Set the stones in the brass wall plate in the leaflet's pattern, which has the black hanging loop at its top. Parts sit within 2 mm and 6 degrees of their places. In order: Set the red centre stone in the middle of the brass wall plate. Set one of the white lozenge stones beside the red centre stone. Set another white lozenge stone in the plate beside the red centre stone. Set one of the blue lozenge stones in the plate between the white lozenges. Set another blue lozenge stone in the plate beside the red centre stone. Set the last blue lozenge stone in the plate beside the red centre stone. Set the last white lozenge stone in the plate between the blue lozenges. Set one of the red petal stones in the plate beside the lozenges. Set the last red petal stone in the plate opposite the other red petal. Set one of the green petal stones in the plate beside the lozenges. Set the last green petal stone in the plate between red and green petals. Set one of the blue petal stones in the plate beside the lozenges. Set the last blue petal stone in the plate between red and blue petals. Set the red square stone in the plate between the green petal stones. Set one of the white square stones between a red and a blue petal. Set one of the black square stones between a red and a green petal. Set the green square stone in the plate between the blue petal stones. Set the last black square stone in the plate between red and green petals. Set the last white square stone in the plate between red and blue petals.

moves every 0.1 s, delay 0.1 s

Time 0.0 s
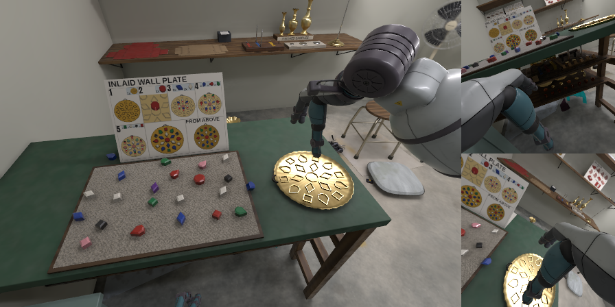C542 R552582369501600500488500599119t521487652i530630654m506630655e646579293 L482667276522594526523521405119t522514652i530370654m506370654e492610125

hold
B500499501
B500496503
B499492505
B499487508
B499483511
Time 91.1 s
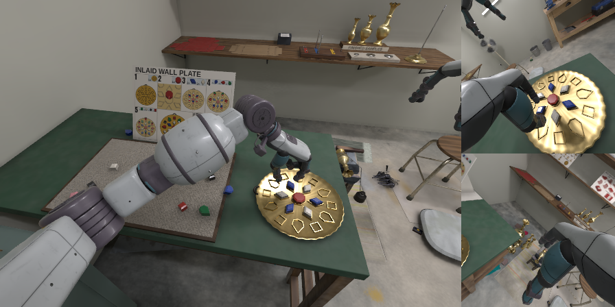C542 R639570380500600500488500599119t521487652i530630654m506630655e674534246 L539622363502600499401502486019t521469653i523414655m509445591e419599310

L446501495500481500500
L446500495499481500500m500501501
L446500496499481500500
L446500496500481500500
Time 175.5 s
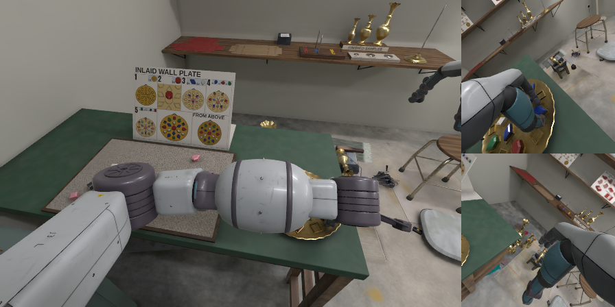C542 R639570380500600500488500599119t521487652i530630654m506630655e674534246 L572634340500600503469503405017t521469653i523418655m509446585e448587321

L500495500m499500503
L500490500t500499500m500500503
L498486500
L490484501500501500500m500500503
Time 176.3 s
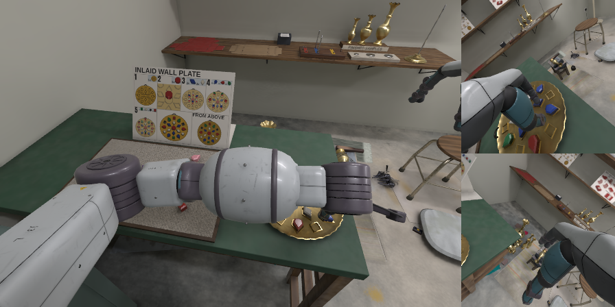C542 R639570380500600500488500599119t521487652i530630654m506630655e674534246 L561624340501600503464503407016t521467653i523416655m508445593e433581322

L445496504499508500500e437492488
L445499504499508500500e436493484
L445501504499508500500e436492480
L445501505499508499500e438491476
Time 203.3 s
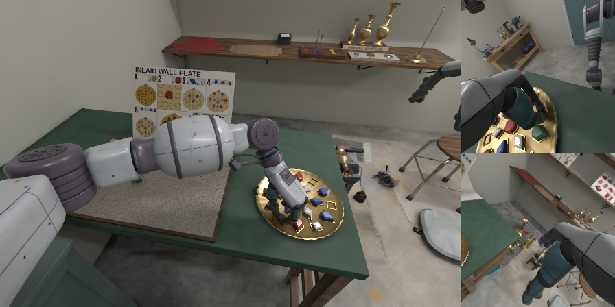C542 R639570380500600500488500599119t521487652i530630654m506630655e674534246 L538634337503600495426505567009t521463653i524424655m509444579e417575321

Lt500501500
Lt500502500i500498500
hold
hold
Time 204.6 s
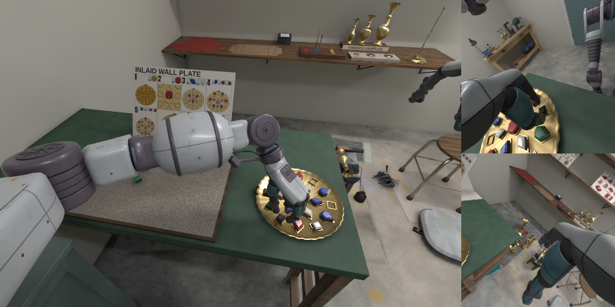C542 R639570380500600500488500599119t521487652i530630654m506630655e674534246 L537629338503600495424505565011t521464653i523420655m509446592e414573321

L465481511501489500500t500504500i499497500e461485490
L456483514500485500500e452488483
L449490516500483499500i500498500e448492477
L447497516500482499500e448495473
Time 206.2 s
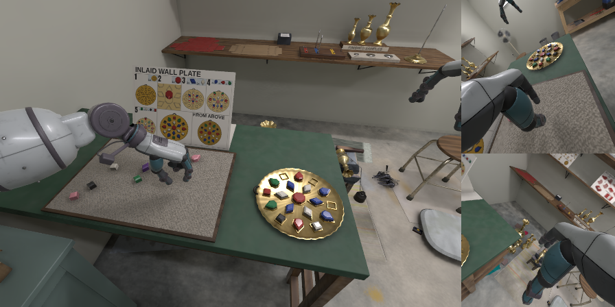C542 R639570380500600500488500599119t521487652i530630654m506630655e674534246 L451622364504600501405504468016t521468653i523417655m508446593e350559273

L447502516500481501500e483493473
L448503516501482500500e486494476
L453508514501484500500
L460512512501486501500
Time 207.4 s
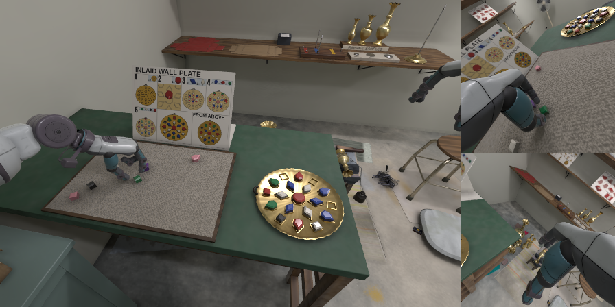C542 R639570380500600500488500599119t521487652i530630654m506630655e674534246 L419628373503600502424504435016t521468653i523417655m508446593e343557259

L501503500500499501500
L501506500500498500500
L501509500500498500500
L500511500
L501510500
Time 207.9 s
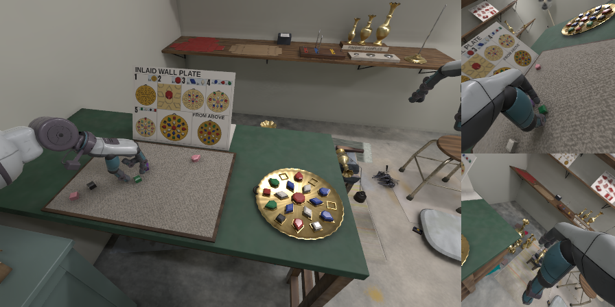C542 R639570380500600500488500599119t521487652i530630654m506630655e674534246 L420631373503600502425503433016t521468653i523417655m508446593e343559260

L500508500t500498500i500502500
L500504500t500494500i500505500
L500502500
Lt500495500i500505500
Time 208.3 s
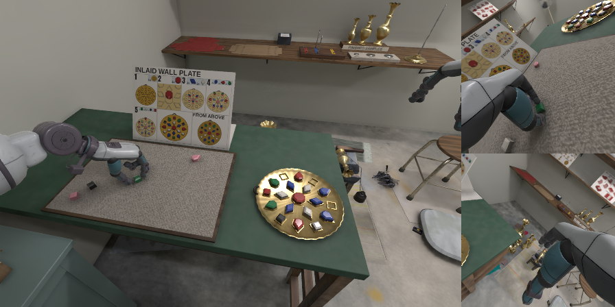C542 R639570380500600500488500599119t521487652i530630654m506630655e674534246 L420633373502600502425503433012t521465653i523419655m508446593e343559260

Lt500496500i500505500
Lt500496500i500505500
Lt500495500i500501500
L500498500t501496499i501504499m500500499e499495500
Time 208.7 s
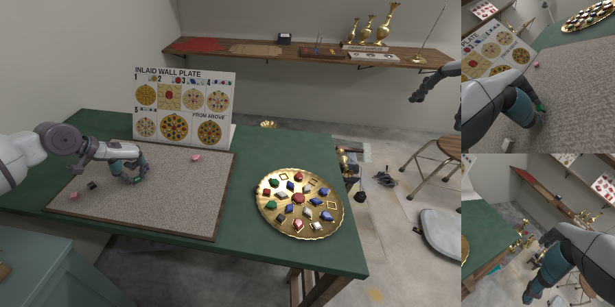C542 R639570380500600500488500599119t521487652i530630654m506630655e674534246 L420633373502600502425503433007t521461654i523423655m508446593e343559260

L500494500t501492497i501509497m500500496
L500488501t501489496i502513496
L500484500m500500496
L500488500t501489497m500500496
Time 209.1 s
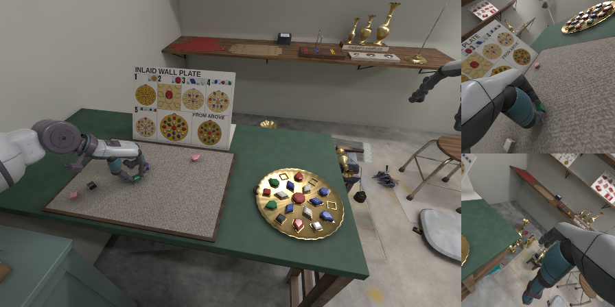C542 R639570380500600500488500599119t521487652i530630654m506630655e674534246 L420629373502600503425504433005t521460653i524424655m509446589e343557259

Lm500500496
Lm500500496
hold
L502500500m500500496
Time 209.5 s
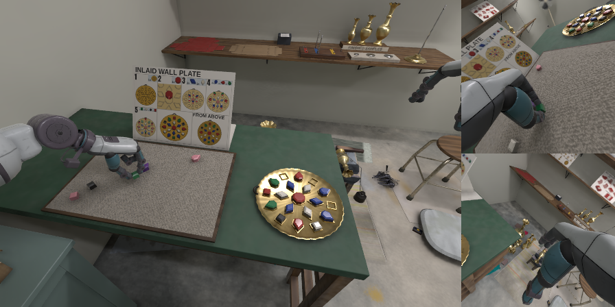C542 R639570380500600500488500599119t521487652i530630654m506630655e674534246 L420628373502600502425503433005t521460653i524424655m509445585e343557259

L510496498500498500500
L521493496500497500500m500500496
L535494494500496500500
L546497493500495500500t502489497m500499497e507500515
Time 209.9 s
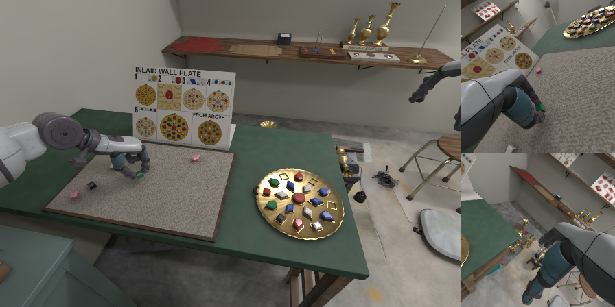C542 R639570380500600500488500599119t521487652i530630654m506630655e674534246 L428626372502600502428503431005t521460653i524424655m509445580e344557262

L553499492500494500500e510502519
L555500491500494500500e513505522
L556501490500494499500e515509524
L556500490501493499500e518511526
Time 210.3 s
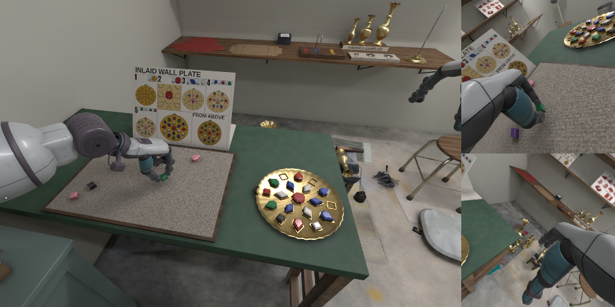C542 R639570380500600500488500599119t521487652i530630654m506630655e674534246 L451626368502600502435503424005t521460653i524424655m509444579e349559271

L556500491500493500500e521513528
L556499491500494500500e524514530
L556500491500494500500e527515531
L556500491500493500500e530516532
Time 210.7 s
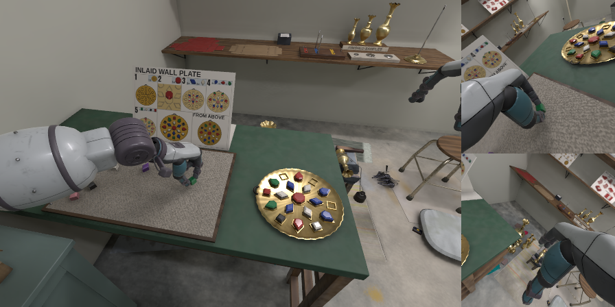C542 R639570380500600500488500599119t521487652i530630654m506630655e674535246 L475626364502600502443503418005t521460653i524424655m509444579e359565284

L556499491501493499500e534516532
L556501490500494499500e537517532
L556500491500494500500e541516533
L556500491500494500500e545515532
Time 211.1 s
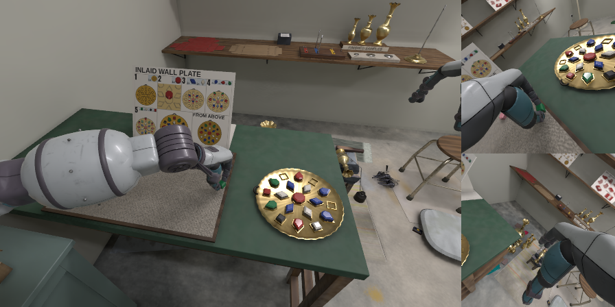C542 R639570380501600500488500599119t521487652i530630654m506630655e674535246 L498626361503600502451503413005t521460653i524424655m509444579e375571298

L556501490501493500500e547515530
L555500490501493500500e550514529
L556501490500494500500e553514527
L556500491500494500500e555512525
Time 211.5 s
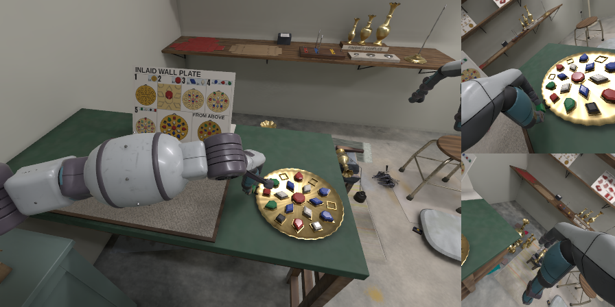C542 R639570380500600500488501599119t521487652i530630654m506630655e674535246 L522626357502600502460503408005t521460653i524424655m509444579e396578311

L556499491500494500500e557510522
L555500490500493500500e558510519
L556500491501493500500e560508516
L556500490501494500500e561508513
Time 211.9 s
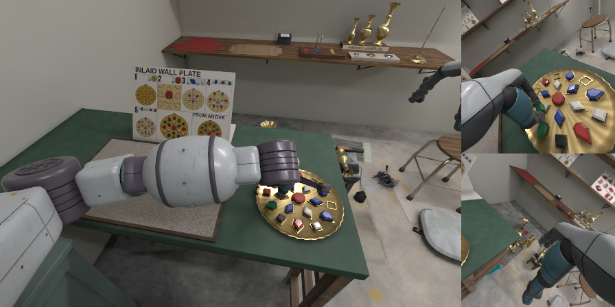C542 R639570380501600500488500599119t521487652i530630654m506630655e674535246 L549626354502600503470503405005t521460653i524424655m509444579e421582319

L556500490501494500500e561506510
L554501490500494500500e560506507
L548504492500494500500e554505503
L540508493501495500500e545506499
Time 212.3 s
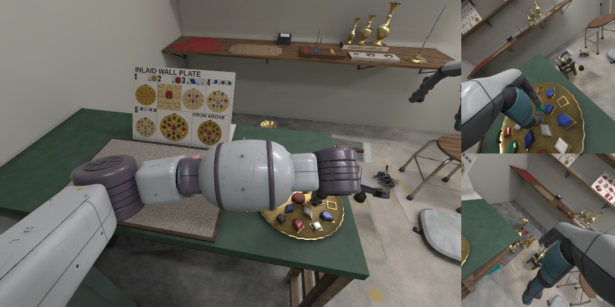C542 R639570380500600500488500599119t521487652i530630654m506630655e674535246 L568627350502600502478502402005t521460653i524424655m509444579e446584322

L530510495501497499500e532506497
L520509497501498499500e521505497
L510506499
L504503499
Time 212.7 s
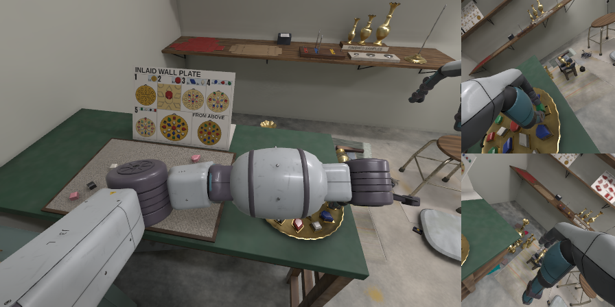C542 R639570380500600500488500599119t521487652i530630654m506630655e674534246 L578631349502600503482504402005t521460653i524424655m509444579e456586322

L500501499500500500500
hold
L500500500
hold
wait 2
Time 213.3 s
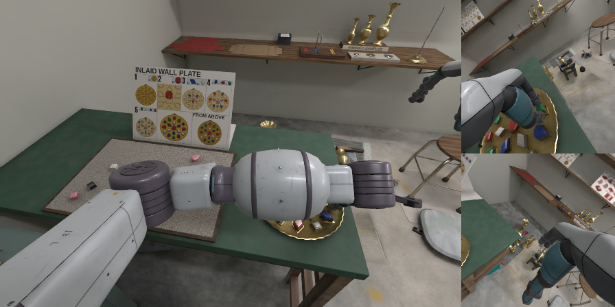C542 R639570380500600500488500599119t521487652i530630654m506630655e674534246 L578631349502600503482504402005t521460653i524424655m509444579e456586321

L500502501
L500504502499500501500
L500505502
L501505502
L500505501
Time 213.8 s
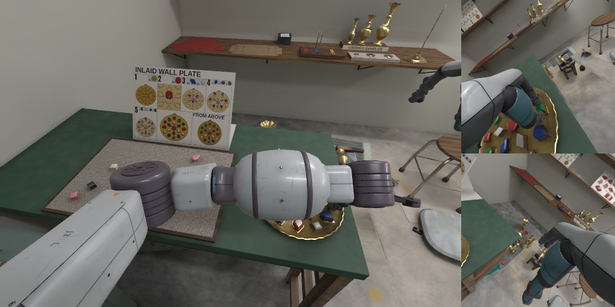C542 R639570380500600500488500599119t521487652i530630654m506630655e674534246 L578633349501600502482503402005t521460653i524424655m509444579e457587321

L500504500
L500503500
Lt501492498i501509497
L500501500t500497499i500503499
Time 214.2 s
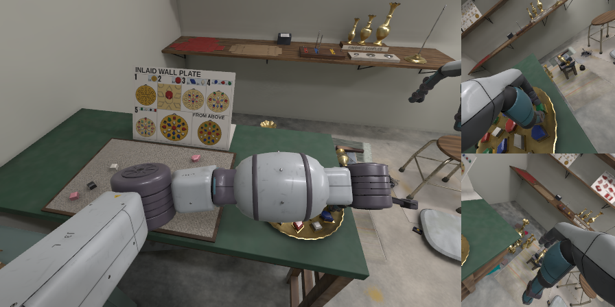C542 R639570380500600500488500599119t521487652i530630654m506630655e674534246 L578634350501600502482503402005t521460653i524424655m509444579e457588321

Lt500501500i500499500
hold
L500500500t500501500i500499500
Li500499500
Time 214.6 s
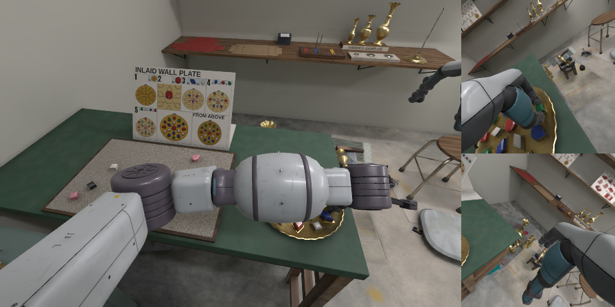C542 R639570380500600500488500599119t521487652i530630654m506630655e674534246 L578634350501600502482503402008t521462653i524423655m509444579e457588321

Lt500502500i499498500
Li500498500
Li500499500
Li500499500m500501506
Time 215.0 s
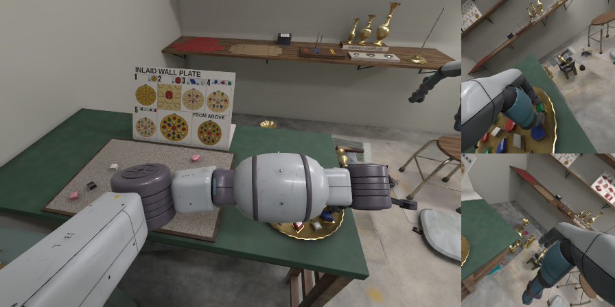C542 R639570380500600500488500599119t521487652i530630654m506630655e674534246 L578634350501600502482503402011t521464653i523421655m509444579e457588321

Lm500501505
Lm500501510
L500497500m500500506
L500494500m500499505
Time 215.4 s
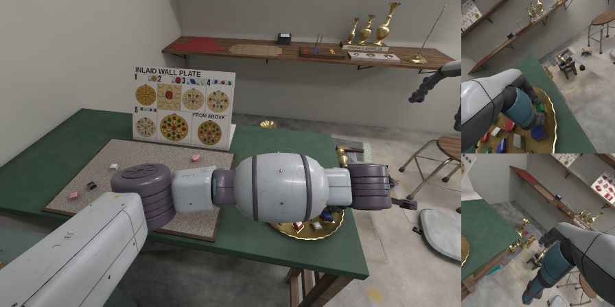C542 R639570380500600500488500599119t521487652i530630654m506630655e674534246 L578634350501600502482503402010t521464653i523420655m509446588e457588321

L500490500m500500503
L498487500m500500503
L490484501500498500500e493491505
L479482502500496500500t501502500i500498500m500500502e484487506
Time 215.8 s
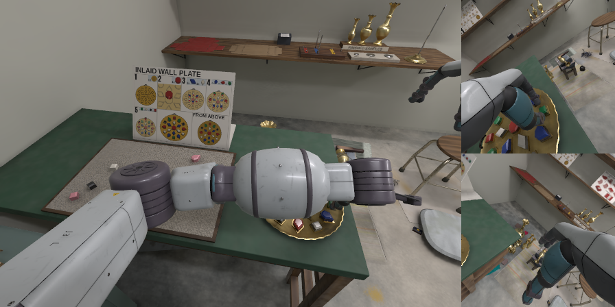C542 R639570380500600500488500599119t521487652i530630654m506630655e674534246 L577629350501600503483503402011t521464653i523420655m509446591e455585322

L465481503500495500500t500504500i499496500m500500502e471475510
L454482504499493500500e462475509
L447490505499492500500t500502500e457488503
L445497505499491501500e456499497
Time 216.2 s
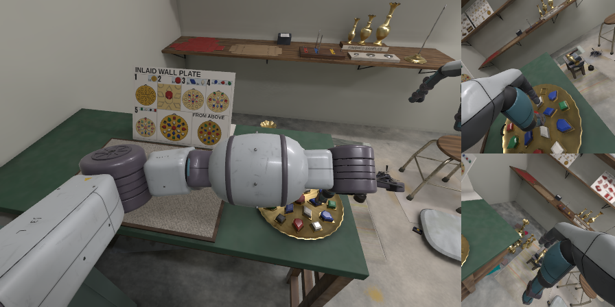C542 R639570380500600500488500599119t521487652i530630654m506630655e674534246 L556622351502600503494503400016t521467653i523416655m509446593e440578324

L444500505500491501500e455501493
L444500505500491501500e455500491
L444501505499491501500e455500490
L444501505499491501500e455500488
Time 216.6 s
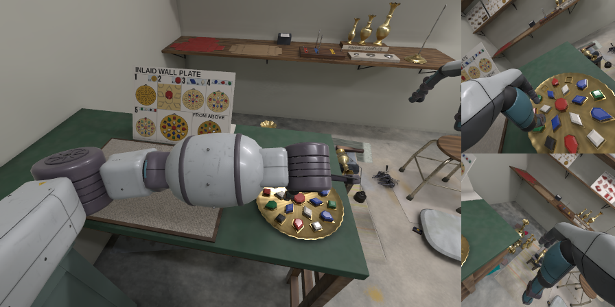C542 R639570380500600500488500599119t521487652i530630654m506630655e674534246 L532622353501600503507503400016t521467653i523416655m509446593e421578321

L444501505499491501500e455499486
L444501505500491501500e456498484
L444501505500492501500e456498482
L445500505500492501500e457497480
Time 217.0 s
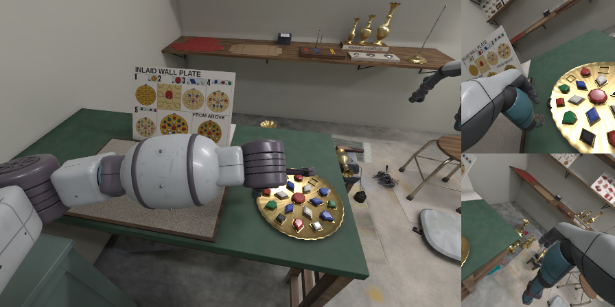C542 R639570380500600500488500599119t521487652i530630654m506630655e674534246 L511622355500600503517503402016t521467653i523416655m509446593e401578313

L445500505499491500500e458496479
L444500505499491500500e459495477
L444501505500491501500e460494476
L445499505500491501500e462492475
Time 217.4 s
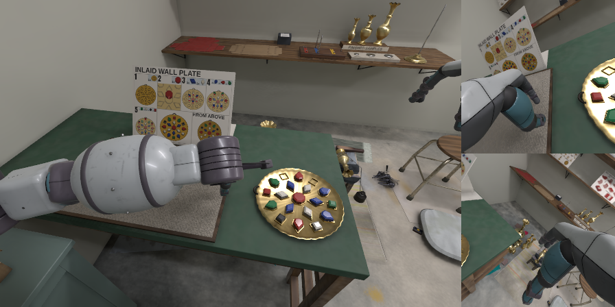C542 R639570380500600500488500599119t521487652i530630654m506630655e674534246 L488622356500600503530503405016t521467653i523416655m509446593e383576303

L444500505500491501500e463493473
L444500505500491501500e464492471
L445500505500491501500e465491471
L445500505500492500500e468491470
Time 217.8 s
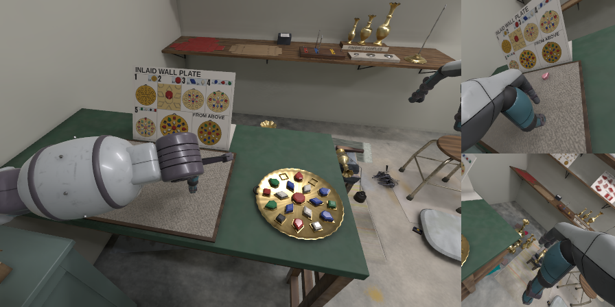C542 R639570380500600500488500599119t521487652i530630654m506630655e674534246 L464622358499600503542503409016t521467653i523416655m509446593e368572291

L444501505500492500500e469491469
L444500505500491500500e471490469
L444500505500491501500e474490469
L444500505500491501500e476490469
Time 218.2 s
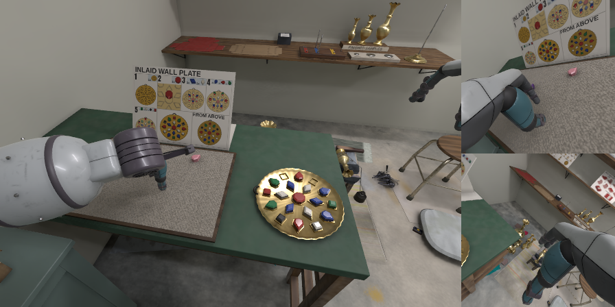C542 R639570380500600500488500599119t521487652i530630654m506630655e674534246 L440622360499600503553503415016t521467653i523416655m509446593e355568277

L445499505500491500500e478489470
L445500504500491500500e480495470
L445500505500492501500
L444501505500492501500
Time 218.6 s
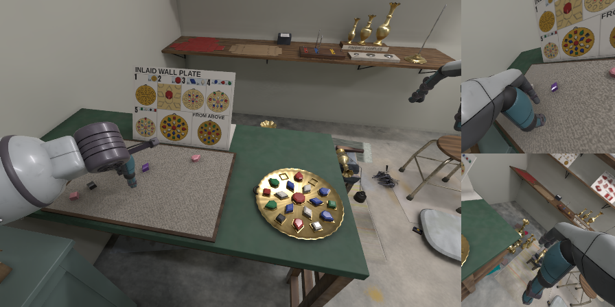C542 R639570380500600500488500599119t521487652i530630654m506630655e674534246 L414622362498600502565503424016t521467653i523416655m509446593e347565264

L444501505501491500500
L446504504501491500500e488491476
L452508504500492501500e490492481
L459512504500494501500
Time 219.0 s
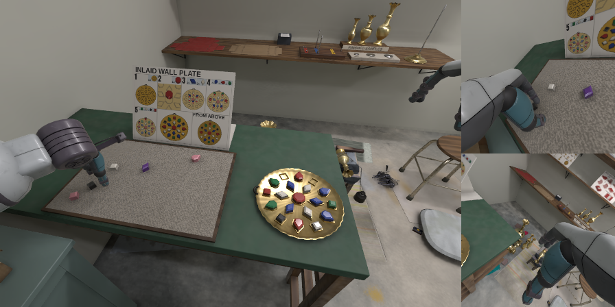C542 R639570380500600500488500599119t521487652i530630654m506630655e674534246 L394624364498600502573503431016t521467653i523416655m509446593e342562254

L470513503500496501500
L480509502501497500500
L489505501501498500500
L495502500
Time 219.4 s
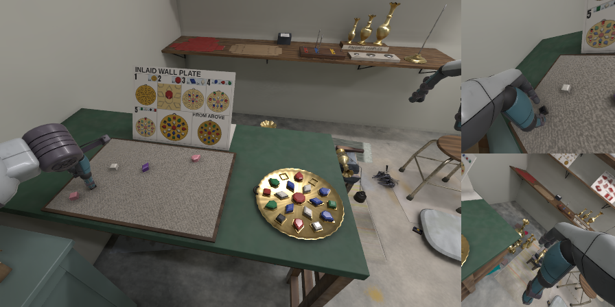C542 R639570380500600500488500599119t521487652i530630654m506630655e674534246 L384628364498600502576503435016t521467653i523416655m509446593e340562251

L499501500
hold
hold
hold
L500502500500499500500
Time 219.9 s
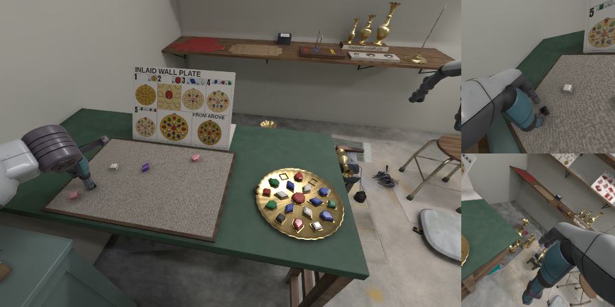C542 R639570380500600500488500599119t521487652i530630654m506630655e674534246 L384628364497600502576504435016t521467653i523416655m509446593e340562250

L501505501499498500500
L501510501499498501500
L501512501
L501510500500499500500
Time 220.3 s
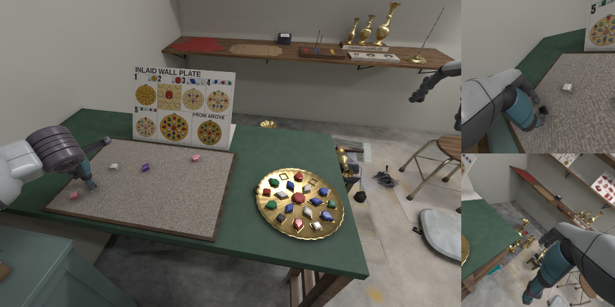C542 R639570380500600500488500599119t521487652i530630654m506630655e674534246 L384631364497600501578503437016t521467653i523416655m509446593e341564252

L500506500t500499500i500503500
L500503500t500495500i501506500
Li501506500
Li501506500
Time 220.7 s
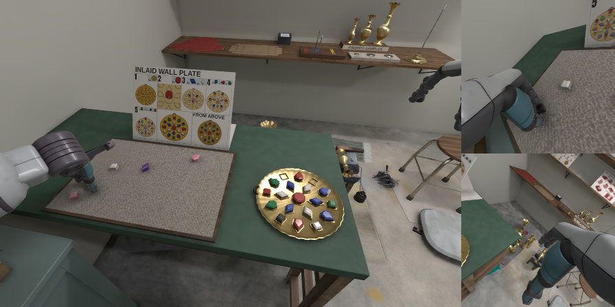C542 R639570380500600500488500599119t521487652i530630654m506630655e674534246 L384633364497600501578503438012t521465653i523420655m509446593e342565252

Lt500497500i500506500
Lt500497500i500506500
Lt500501500i500502499
L500498500t501496499i501505498m500500499
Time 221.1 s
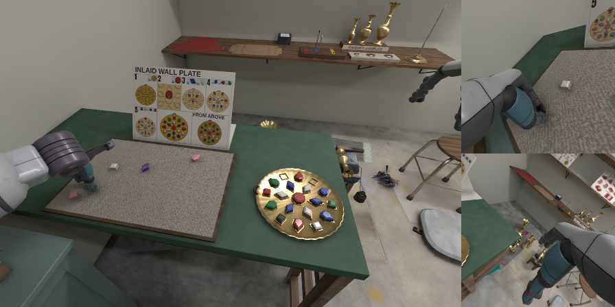C542 R639570380500600500488500599119t521487652i530630654m506630655e674534246 L384633364497600502578503437007t521463653i524425656m509446593e342565252

L500494500t501492498i502509497m500501496
L500488500t502488497i502511497
L500484500t501489497m500500496
L500489500t501488497i501511497m500500496e499493501
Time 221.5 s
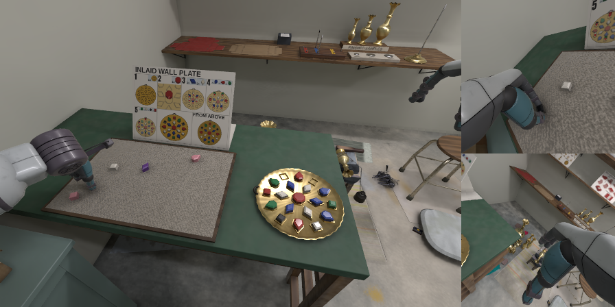C542 R639570380500600500488500599119t521487652i530630654m506630655e674534246 L384629364497600502578504437005t521462653i524426655m509446589e341563252

Lm500500496
Lm500500496
L500500500m500500496
L502499500500501500500
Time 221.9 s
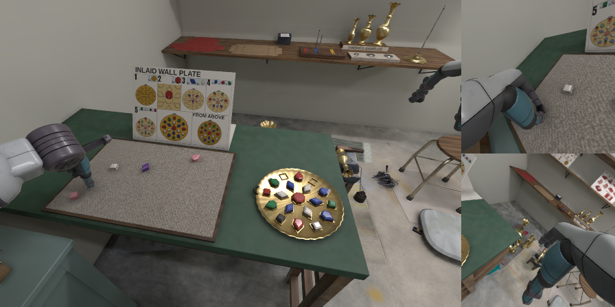C542 R639570380500600500488500599119t521487652i530630654m506630655e674534246 L384628364497600501578503437005t521462653i524426655m509446584e341562252

L510496501500504500500m500500496
L520493502500507500500
L534494503500512500500
L544497504500516500500m500499498
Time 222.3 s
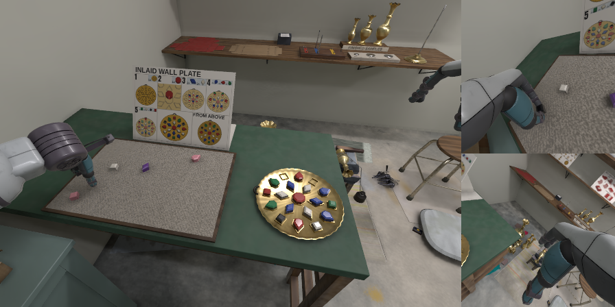C542 R639570380500600500488500599119t521487652i530630654m506630655e674534246 L393626365497600502571503430005t521462653i524426655m509446581e342563254

L550500504500519500500e507504515
L552500505500520500500e507502516
L552500505500520499500e509504517
L553500504500520499500e511506518
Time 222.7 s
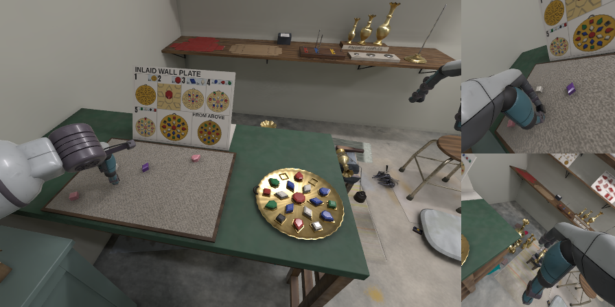C542 R639570380500600500488500599119t521487652i530630654m506630655e674534246 L411626367497600502551504414006t521462653i524426655m509445579e346565262

L553501504500520499500e512507519
L553500505501520499500e513506521
L553500505500520499500e514506522
L553500504500520499500e516505523
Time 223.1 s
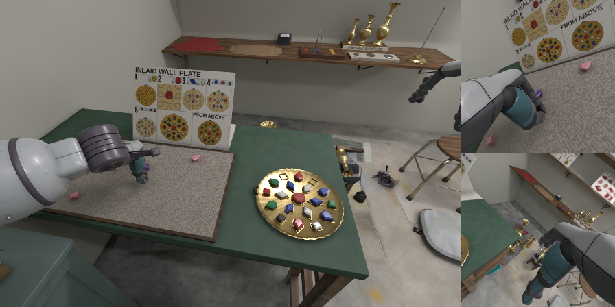C542 R639570380500600500488500599119t521487652i530630654m506630655e674534246 L437626370498600503521503402006t521462653i524426655m509445579e351567271

L553500504500520499500e517505523
L553501504500520499500e518505524
L553500505500520499500e520504525
L553499505500520499500e521504525
